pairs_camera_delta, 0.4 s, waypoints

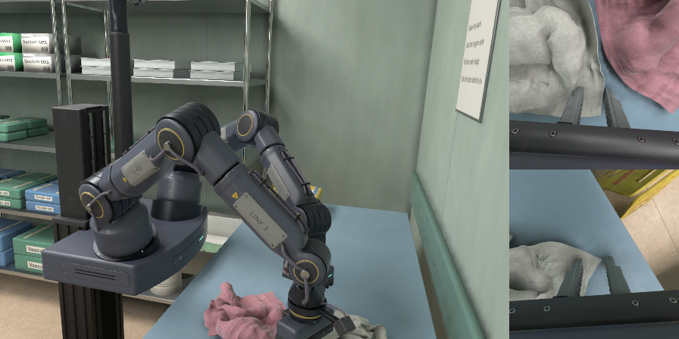R 90 379 792, -3 97 24, -72 14 -68, 30. L 120 329 998, -3 97 24, -78 -17 60, 28. Base. Camera 1409, 3 -97 -24

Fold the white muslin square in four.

R: position x=-1 y=+4 z=+1 | L: position x=+0 y=+4 z=+2 | base forward=+0 left=+0 turn_left=+0.0
